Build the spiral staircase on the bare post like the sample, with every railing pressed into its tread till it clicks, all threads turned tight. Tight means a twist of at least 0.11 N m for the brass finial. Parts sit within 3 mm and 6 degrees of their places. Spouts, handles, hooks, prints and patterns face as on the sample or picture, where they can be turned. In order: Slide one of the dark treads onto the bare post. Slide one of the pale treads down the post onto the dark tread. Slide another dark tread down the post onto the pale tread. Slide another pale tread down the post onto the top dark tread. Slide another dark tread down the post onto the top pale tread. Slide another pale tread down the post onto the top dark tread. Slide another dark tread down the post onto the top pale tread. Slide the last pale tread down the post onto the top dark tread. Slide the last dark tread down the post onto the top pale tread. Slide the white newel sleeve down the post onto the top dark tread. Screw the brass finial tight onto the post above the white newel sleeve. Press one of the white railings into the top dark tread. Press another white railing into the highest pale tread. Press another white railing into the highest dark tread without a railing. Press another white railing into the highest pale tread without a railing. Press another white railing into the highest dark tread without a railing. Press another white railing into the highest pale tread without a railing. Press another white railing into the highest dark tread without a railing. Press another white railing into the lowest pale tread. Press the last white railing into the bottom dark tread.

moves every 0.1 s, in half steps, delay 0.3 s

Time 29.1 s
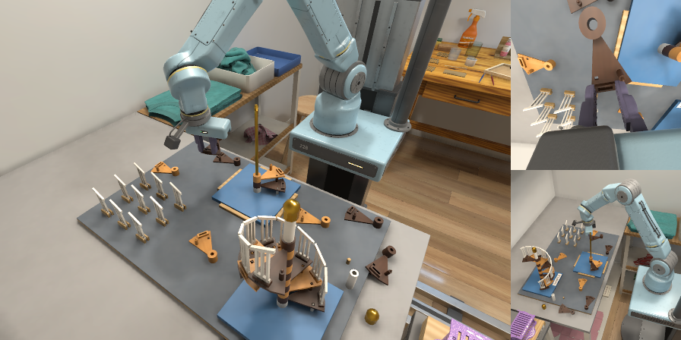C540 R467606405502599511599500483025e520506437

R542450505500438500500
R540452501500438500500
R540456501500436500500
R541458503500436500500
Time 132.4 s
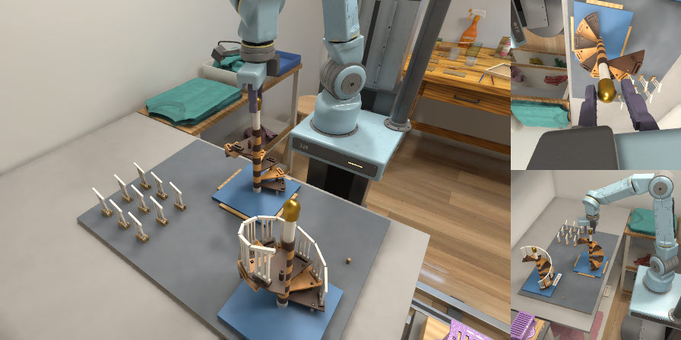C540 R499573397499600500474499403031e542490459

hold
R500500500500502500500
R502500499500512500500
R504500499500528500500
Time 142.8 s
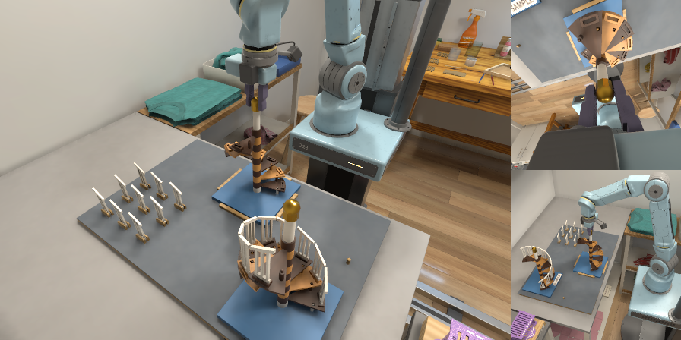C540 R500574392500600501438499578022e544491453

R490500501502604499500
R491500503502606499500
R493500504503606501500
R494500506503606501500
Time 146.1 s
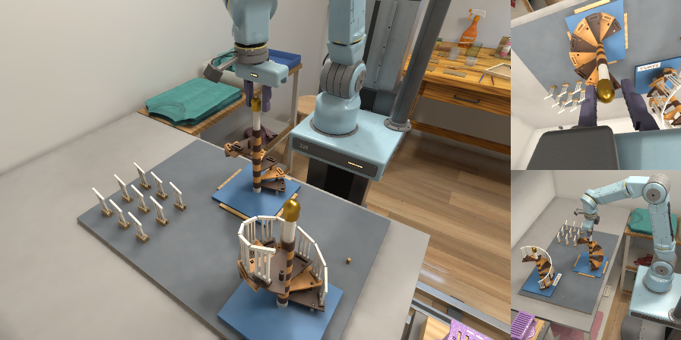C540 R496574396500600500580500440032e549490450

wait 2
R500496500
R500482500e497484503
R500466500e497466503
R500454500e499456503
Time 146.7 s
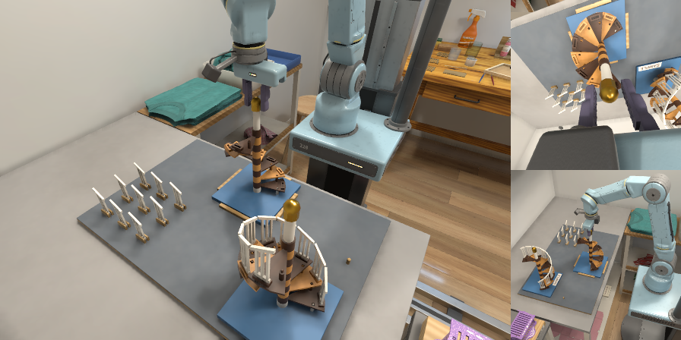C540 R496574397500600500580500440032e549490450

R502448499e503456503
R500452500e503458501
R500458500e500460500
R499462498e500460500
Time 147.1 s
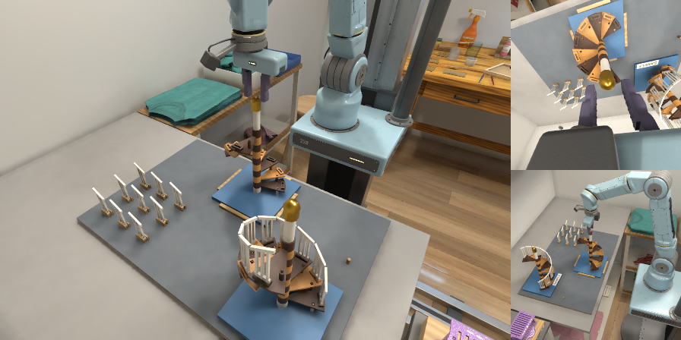C540 R496566397500600500580500440032e549482451

R500468500e497460499
R500480500e497468497
hold
hold
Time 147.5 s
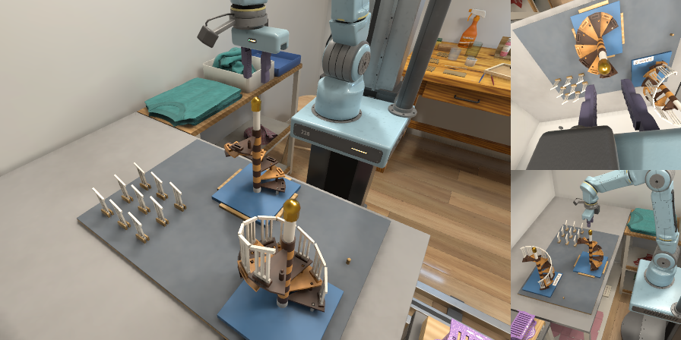C540 R496556397500600500580500440032e549473451

hold
hold
R497502499500498500481
R490508495
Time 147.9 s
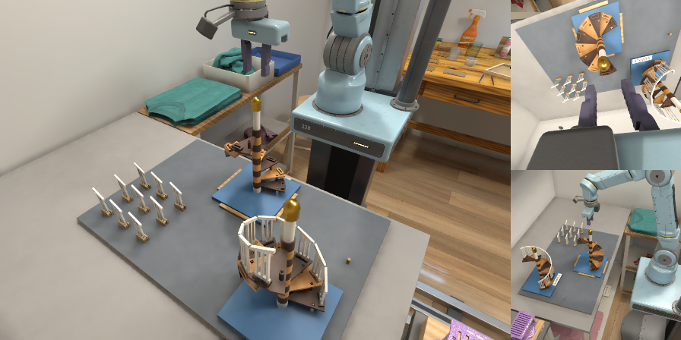C540 R496555397500600500580500440032e548472451

R479518488500496500500
R463532477500486500500
R449544466500476500500
R436554460500466500500
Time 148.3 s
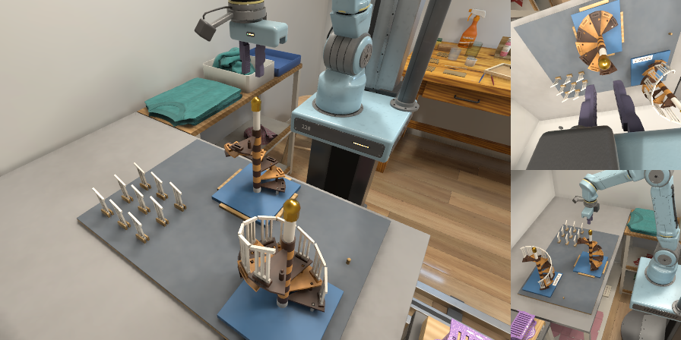C540 R494557395500600500581500441013e546472449

R430560456498460501500
R430562456498456501500
R430562456498452501500
R431560458499452503500
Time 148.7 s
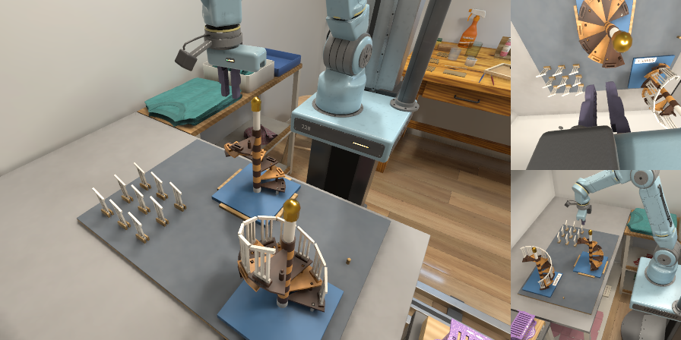C540 R481568387500600500592500462013e533480438

R434560459501452502500e426560468
R434560459500450500500e427566470
R432562459498450501500e431570470
R436562460498450501500
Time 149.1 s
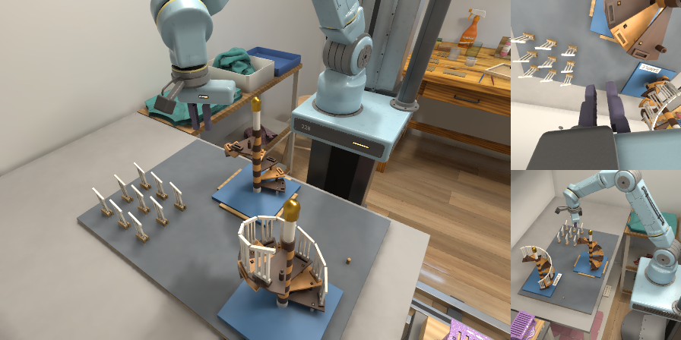C540 R466581378500600500600500497013e517492429

R437560462498450501500
R437560462498450501500
R437562462500448500500
R437562462500448500500
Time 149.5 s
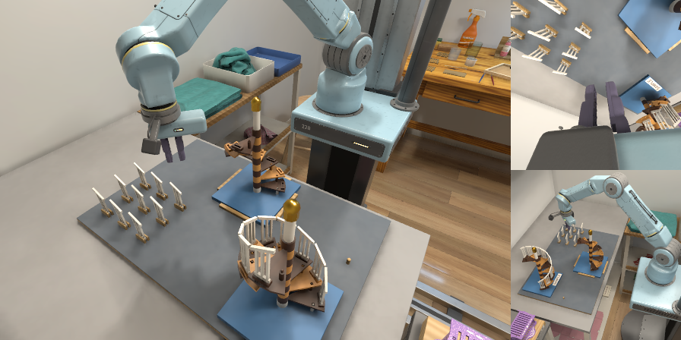C540 R451595369500600499594500534013e503508423

R437562464498450501500
R443556468499454503500
R453550472499460503500
R468538479498474501500
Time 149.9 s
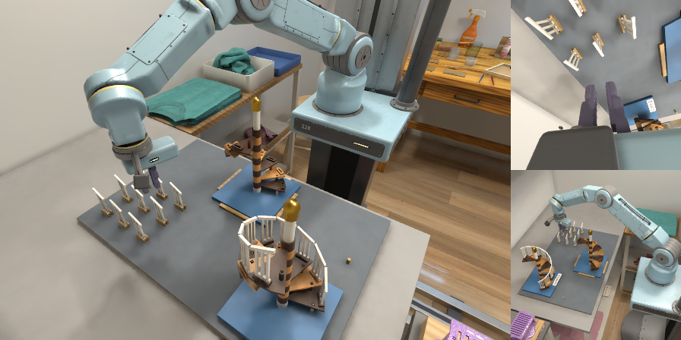C540 R438608361501600499574500567013e492531416

R482526489500484500500
R492510496
hold
hold
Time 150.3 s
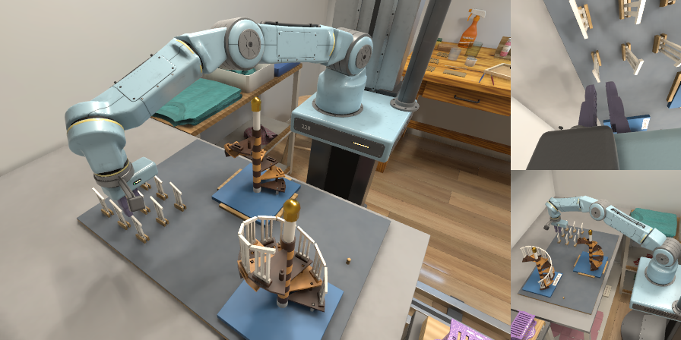C540 R430617357501600499558500581013e489549411

hold
R500508500
R500518500501500502500
R501530502
R503532501
R501528504
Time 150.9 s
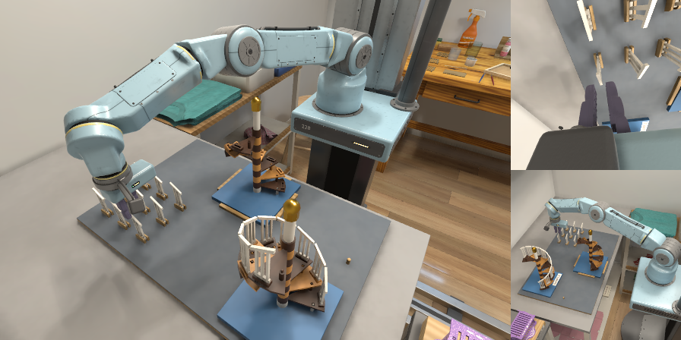C540 R430619357500600499558501582013e489550411

R501518504
R501510504
hold
R500500500
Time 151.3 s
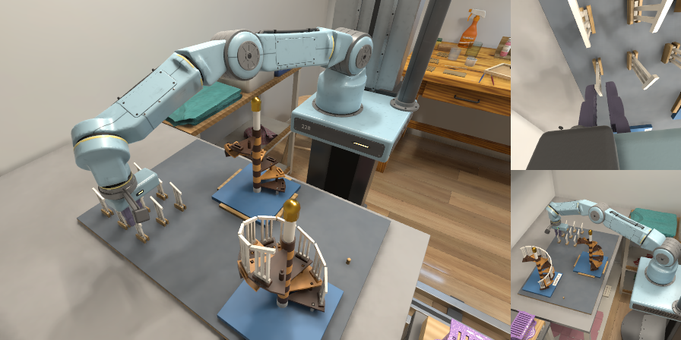C540 R430625358500600499558501582013e489552411

hold
R500500500501500502487
hold
hold
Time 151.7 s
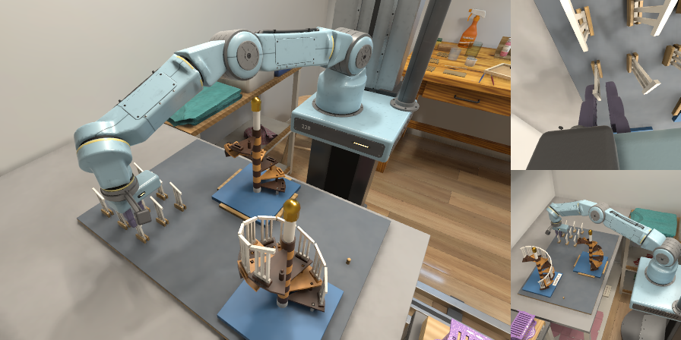C540 R430625358500600499558501582013e488551411

hold
hold
hold
hold
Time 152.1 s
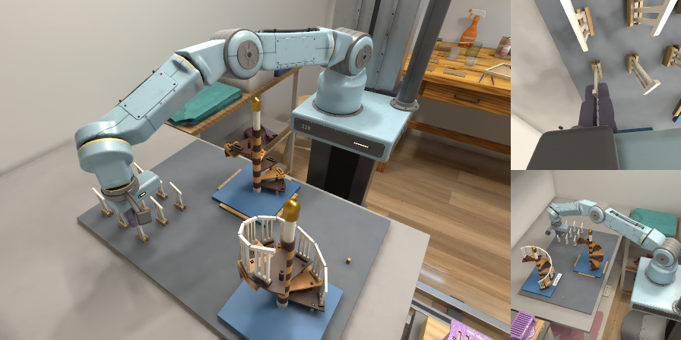C540 R430625358499600499558501582004e489551411

hold
R500488500
R502476499500498500500
R504470501500492500500
R511470503500482500500
R521464508500468500500
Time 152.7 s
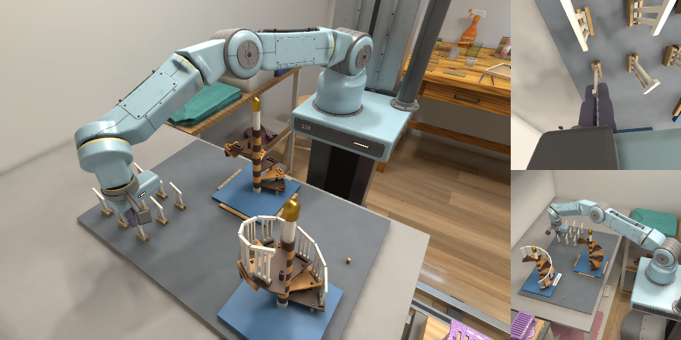C540 R430624358499600499558501582003e489549411

R528456510500454500500
R535450511499442498500e504434530
R540450512499434498500e505434534
R540448514500432500500e511434532
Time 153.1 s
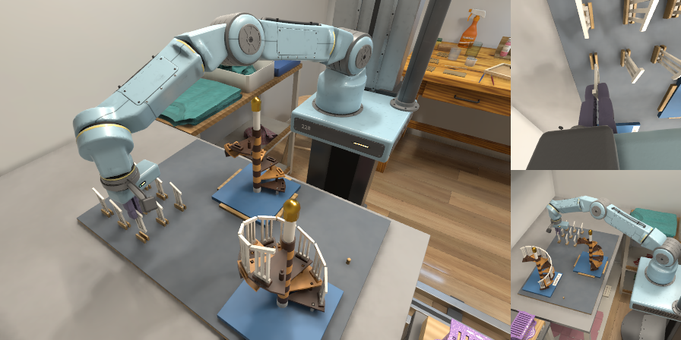C540 R434616359499600499542501591003e490538414

R542450513500432500500e512440530
R540454514500432500500e513444532
R539454515500432500500e513450532
R540456514500432500500
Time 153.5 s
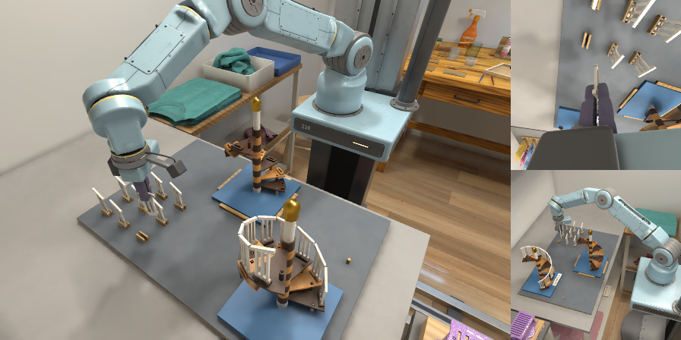C540 R442605361499600499494501600003e492524421

R541458516499432498500
R542456518499432498500
R542458518500432500500
R543460515500430500500
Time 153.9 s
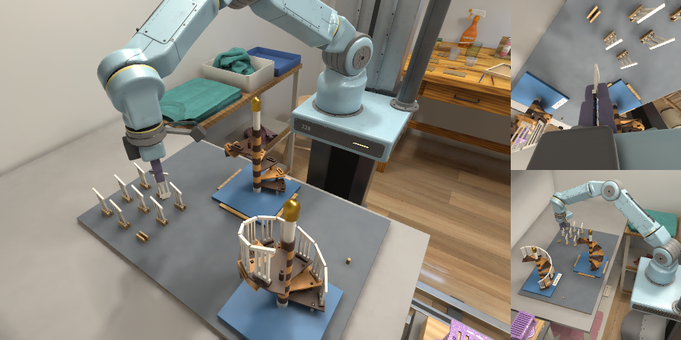C540 R451596364500600498445501583003e495514429

R544462517500430500500
R544464517500432500500e511468534
R544464519500432500500
R544468519499430498500
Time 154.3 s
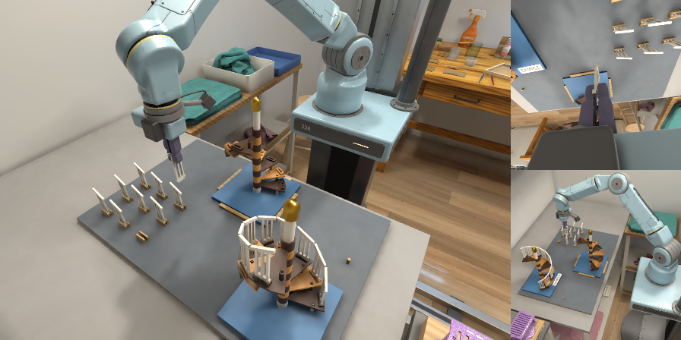C540 R460586368501600498411501545003e499505435

R547468520499430498500
R547470520500432500500
R547472522500430500500
R550478523499430498500e513478534
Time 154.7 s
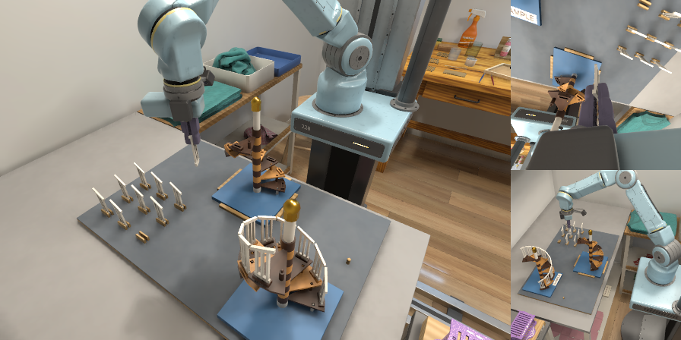C540 R470579372501600499400501494003e502498443

R550482523499432498500e511480534
R547490522500440500500e509482528
R542498518500448500500
R527508512500466500500
